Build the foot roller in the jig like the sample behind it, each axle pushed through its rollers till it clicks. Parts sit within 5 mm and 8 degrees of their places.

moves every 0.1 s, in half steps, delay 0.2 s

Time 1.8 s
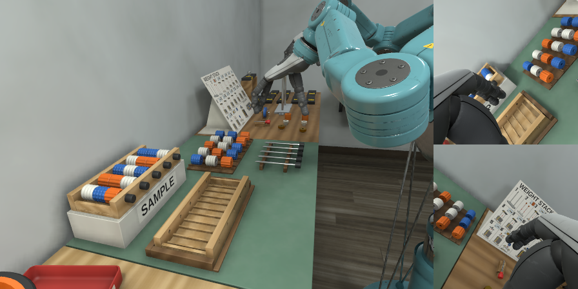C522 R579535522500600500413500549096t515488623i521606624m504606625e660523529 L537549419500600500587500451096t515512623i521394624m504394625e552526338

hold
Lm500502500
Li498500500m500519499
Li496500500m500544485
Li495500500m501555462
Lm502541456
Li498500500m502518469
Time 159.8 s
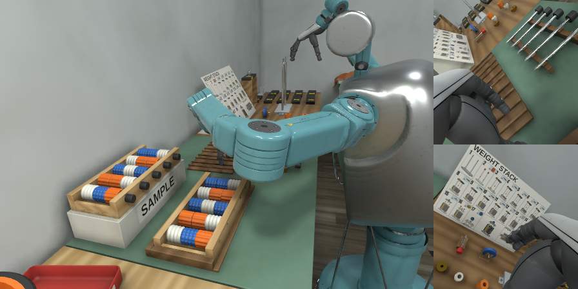C522 R593535561500600500420500560096t515488623i521606624m504606625e656534579 L502594453499600500466499406028t515483624i516423625m506456574e515551365

L553502586e466464574
L551502588e471460580
L551502588500498500500e474462586
L551504588e479466593
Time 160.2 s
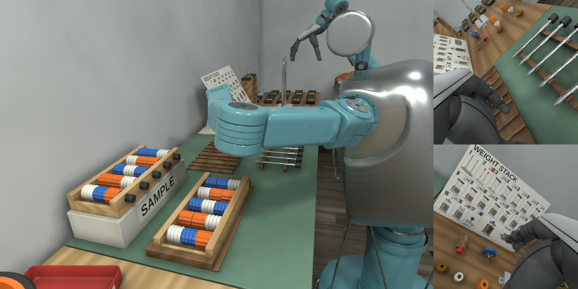C522 R593535561500600500420500560096t515488623i521606624m504606625e656535579 L513595472500600500467499406028t515483624i516423625m506456574e508544380

L551502588
L549502584
L545502577502498501500
L536502562e505480572
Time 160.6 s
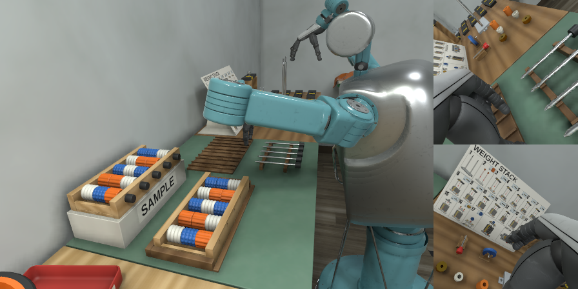C522 R593534561500600500420500560096t515488623i521606624m504606625e656534579 L525595492500600499468499405028t515483624i516423625m506456574e503536400

L526500543e507484551
L515500526e504492529
hold
L502500501
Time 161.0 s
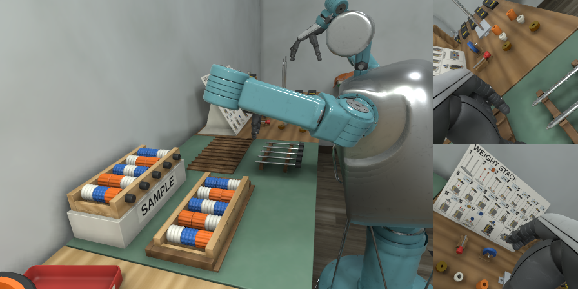C522 R593535561500600500420500560096t515488623i521606624m504606625e656534579 L533595505499600499469499405028t515483624i516423625m506456574e504532416

L500500500
hold
B496501502
B486503506
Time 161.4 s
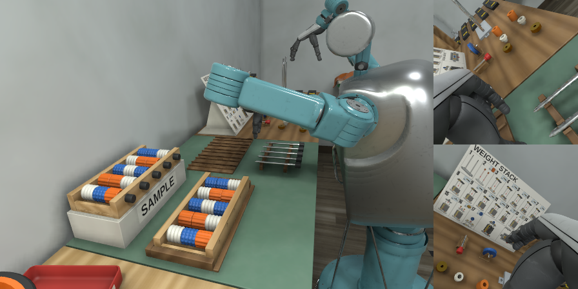C522 R593535561500600500420500560096t515488623i521606624m504606625e656535579 L534595507499600499469499405028t515483624i516423625m506456574e504532418

B473505511
B460507517
B450508521
B445509524
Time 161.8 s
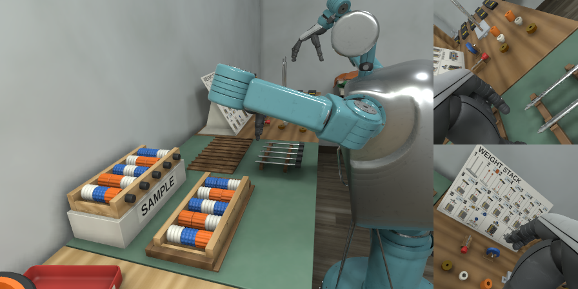C522 R595535556500600500419500559096t515488623i521606624m504606625e658535575 L536596501500600499470499405028t515483624i516423625m506456574e508532411

B443509525
B444509524
B450509522
B460507518
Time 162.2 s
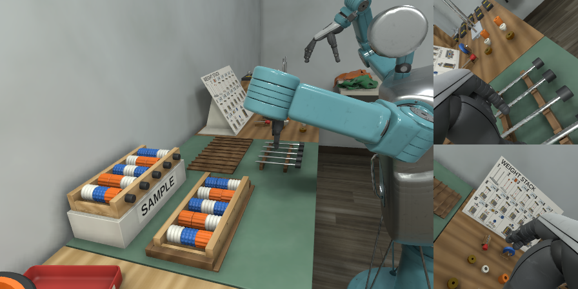C522 R604535535500600500415500553096t515488623i521606624m504606625e665534559 L549595476499600500477499403028t515483624i516423625m506456574e528532384

B472505512
B485502506
hold
hold
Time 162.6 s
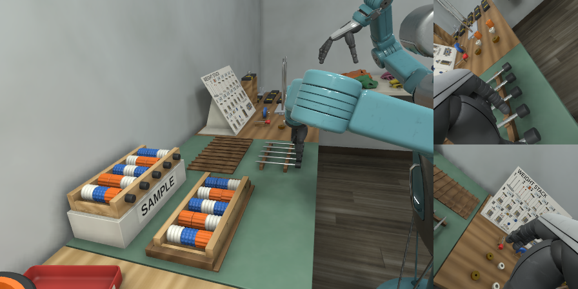C522 R612534519500600500412500548096t515488623i521606624m504606625e671535546 L561595456499600500483500401028t515483624i516423625m506456574e544532364

hold
hold
hold
hold
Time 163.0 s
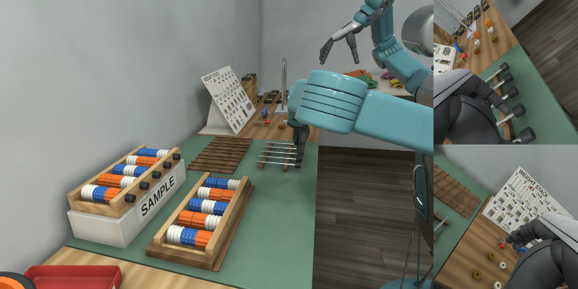C522 R612535519500600500412500548096t515488623i521606624m504606625e672535546 L561596456499600499483499401028t515483624i516423625m506456574e545532363

L500524500t500497500i499503500
L500546500501498498500t500495500i499505500
L498554499t500495500i500505500
L500546500t500498500i500502500
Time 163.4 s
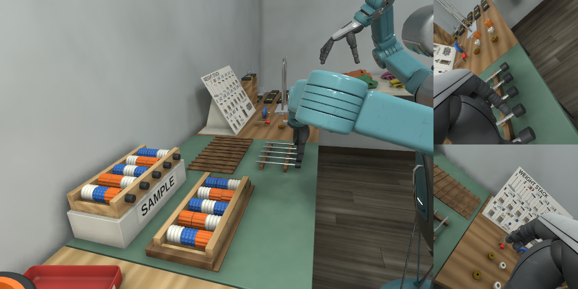C522 R612535519500600500412500548096t515488623i521606624m504606625e672535546 L561597456499600500483499401027t515482624i515423625m506456574e545533364

L500528500t501492499i501509499m500500499
Lt500498500i500503500m500500501
Lt501491498i501510498m500500499
Lt499502500i499498500m500500501
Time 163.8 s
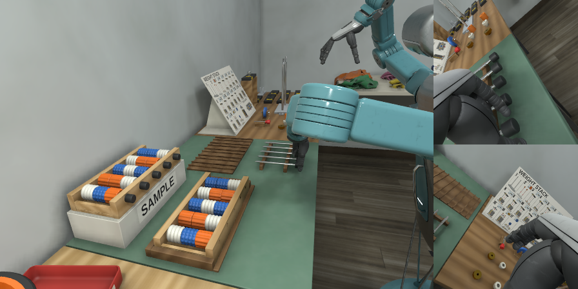C522 R612535519500600500412500548096t515488623i521606624m504606625e672535546 L561606456500600500484500401021t515478624i515427626m506456574e543537365

hold
Lt499505501i499495501
L499500502
L497498503
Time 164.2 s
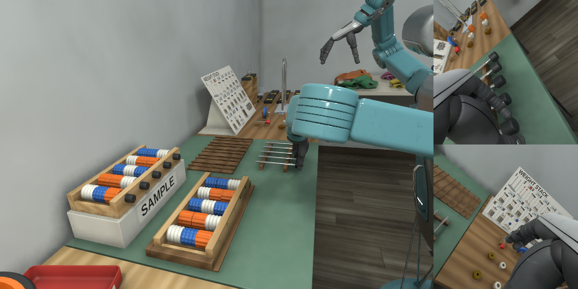C522 R612535519500600500412500548096t515488623i521606624m504606625e672535546 L561607456500600500484500401015t515475624i515432625m506457574e543537365

hold
L500500500
hold
hold
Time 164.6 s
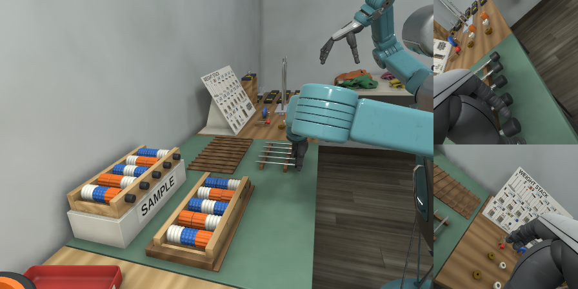C522 R612535519500600500412500548096t515488623i521606624m504606625e672535546 L561606456500600500484500401019t515477624i515430625m506456574e543537365

Lt500494500i500505500
hold
Li500505500
Lt500495500i500506500
Lt500496500i500505500
Lt500496500i500506500
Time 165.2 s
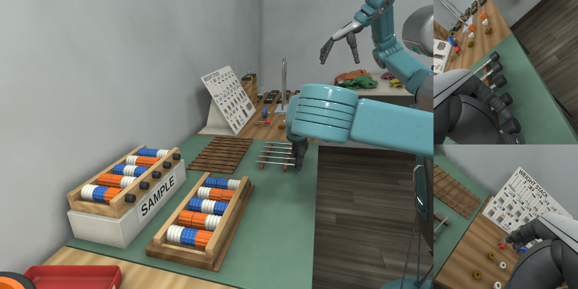C522 R612535519500600500412500548096t515488623i521606624m504606625e672535546 L561607456500600500484500401011t515472624i515434626m506456574e543537365

Lt501497499i501504499
Lt501490497i502511496m500500498
Lt502483494i503517493m500500497
Lt502480493i503518493m500500497
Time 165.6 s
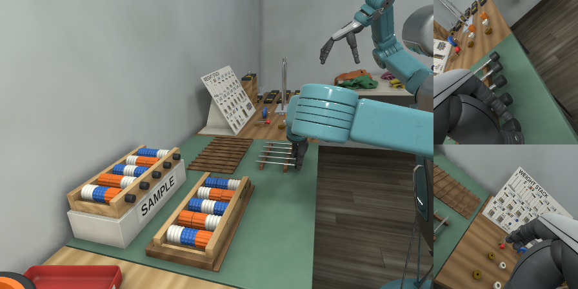C522 R612535519500600500412500548096t515488623i521606624m504606625e672535546 L561607456500600500484500401007t515470625i515438626m506456574e543537365

L500488500i503518493m500500497e504486501
L500466500m500500497
L501456483m500500497
L502462452500502503500m500500497
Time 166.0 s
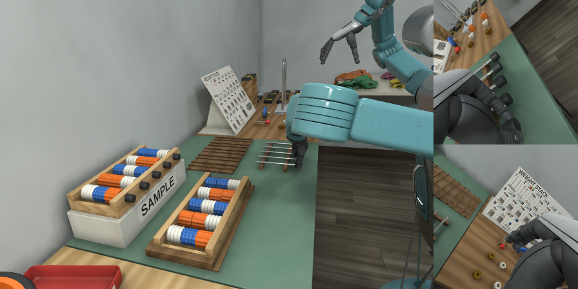C522 R612535519500600500412500548096t515488623i521606624m504606625e672535546 L561606456500600500484500401005t515468624i516439625m506456572e544536365

L501476422502504504500
L502490405502504504500m500500497
L501502396500506503500e527524391
L496506394500506503500m500500497e536530389
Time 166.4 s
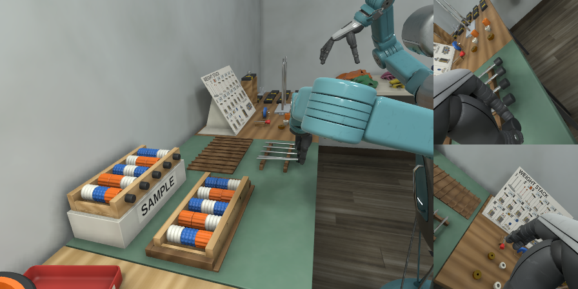C522 R612535519500600500412500548096t515488623i521606624m504606625e672535546 L561598447498600501483501402005t515468624i516439625m506456568e546534354

L487506395500504503500e546538393
L479506398
L472506400m500499498
L468506399
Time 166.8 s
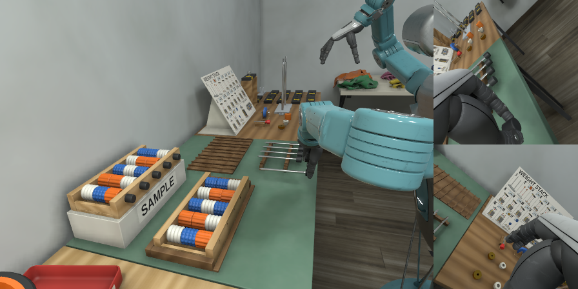C522 R612535518500600500412500548096t515488623i521606624m504606625e672535546 L560599424496600502479501402005t515468624i516439625m506456564e553541329

L465506399
L461506401
L461506401
L461506401
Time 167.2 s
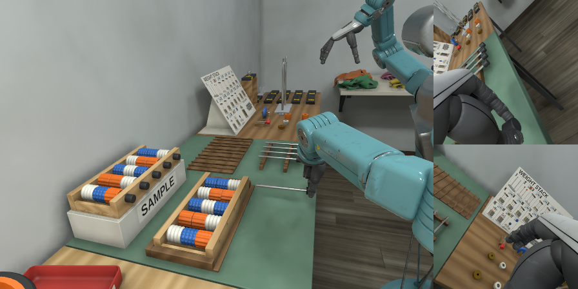C522 R612534518500600500412500548096t515488623i521606624m504606625e672535546 L553600403496600503479502402006t515468624i516439625m506455563e567553310

L462508400
L462508400
L462506402e539530485
L463506408499502502500e530528489
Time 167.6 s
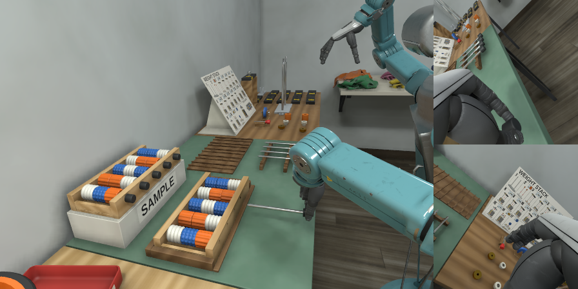C522 R612535519500600500412500548096t515488623i521606624m504606625e672535546 L545601382496600502479501402006t515468624i516439625m506455563e581562301

L468506420
L473504436
L480502452
L487502468
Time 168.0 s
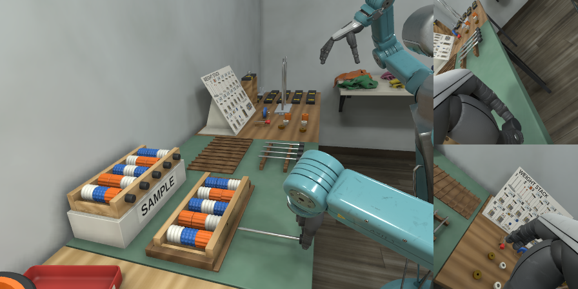C522 R612535518500600500412500548096t515488623i521606624m504606625e672535546 L538602362495600503478502402006t515468624i516439625m506455563e588568298

L494502482
L496500492
hold
hold
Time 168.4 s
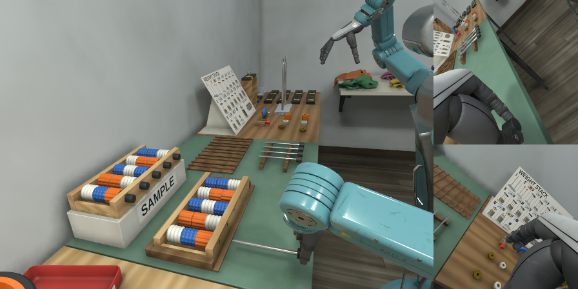C522 R612535519500600500412500548096t515488623i521606624m504606625e672535546 L535603355495600502478501402006t515468624i516439625m506455563e589568298

hold
L482502503
L463504503
L459502508
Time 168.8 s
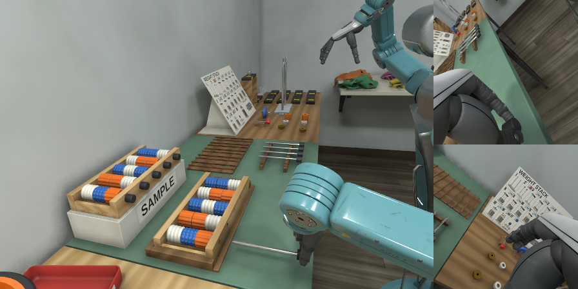C522 R612535519500600500412500548096t515488623i521606624m504606625e672535546 L535603354495600502478501402006t515468624i516439625m506455563e589568298

L467500511
L481500507
hold
hold
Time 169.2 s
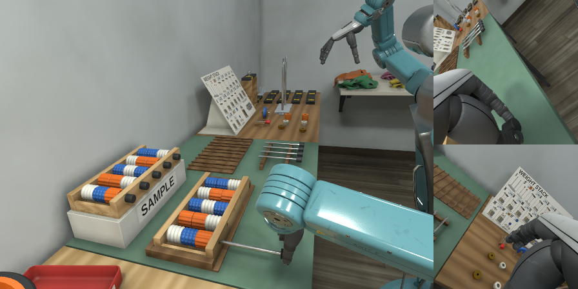C522 R612535519500600500412500548096t515488623i521606624m504606625e672535546 L527603356496600502478501402006t515468624i516439625m506455563e583564300

hold
L495500503502498504500
L492500506504496508500
L492502506504496508500
L491502508504498508500
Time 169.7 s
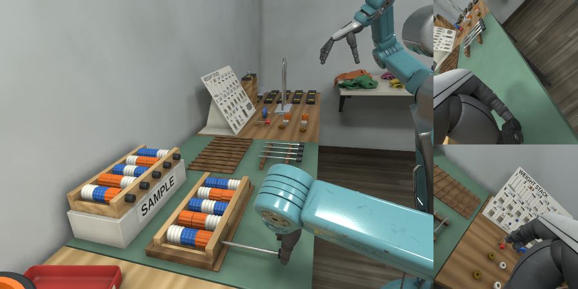C522 R612535519500600500412500548096t515488623i521606624m504606625e672535546 L526603357494600502479501402006t515468624i516439625m506455563e582563301

L487502510502498510500
L482502509502498510500
L471500512502498507500
L461500515502498504500
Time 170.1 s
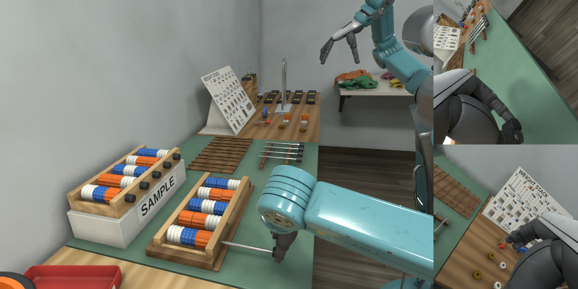C522 R612535519500600500412500548096t515488623i521606624m504606625e672535546 L524604358489599504480502402006t515468624i516439625m506455563e583564300

L455500517
L452500517t503481494
L450500518
L450498518
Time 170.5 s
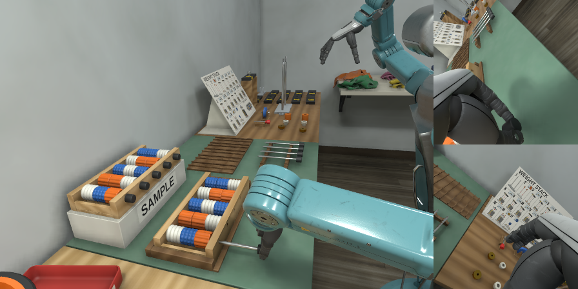C522 R612535519500600500412500548096t515488623i521606624m504606625e672535546 L516604361484599505482502402006t515468624i516439625m506455563e577560303

L452498517
L455500517e461474530
L463500513
L471498509
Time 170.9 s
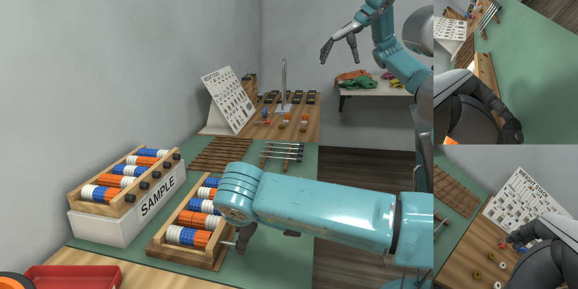C522 R612535519500600500412500548096t515488623i521606624m504606625e672535546 L505604365485599505481502402006t516468624i516439625m506455563e568555310

L477500509
L477498509
L485498506
hold
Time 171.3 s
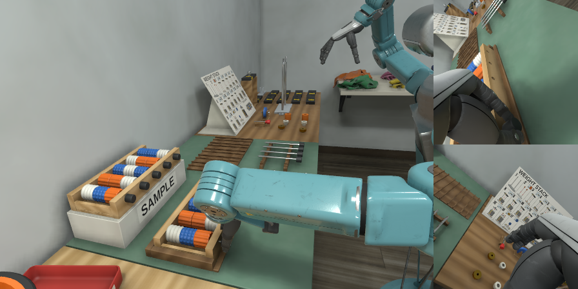C522 R612535519500600500412500548096t515488623i521606624m504606625e672534546 L498604368485599505481502402006t516468624i516439625m506455563e562552315

L496498502
hold
hold
L490498502t502476491i503522491
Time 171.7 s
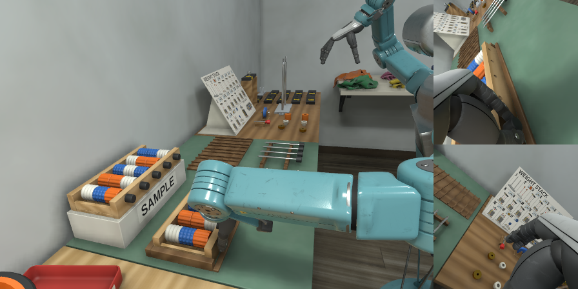C522 R612535518500600500412500548096t515488623i521606624m504606625e672534546 L497604368485599505481502402006t517468624i516440625m506455563e561551317

L483498504t504463482i506534482m500500501
L478498507t504458477i508539477
L472498508i509540476
L468498510i508540475
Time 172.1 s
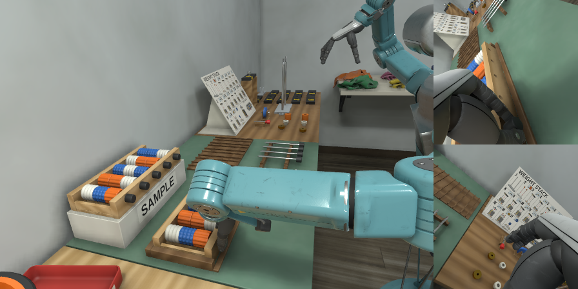C522 R613534518500600500412500548096t515488623i521606624m504606625e672534546 L496604368486599505481502402006t518468624i516440625m506455563e560551318

L464498511m500500499
hold
hold
L482498503
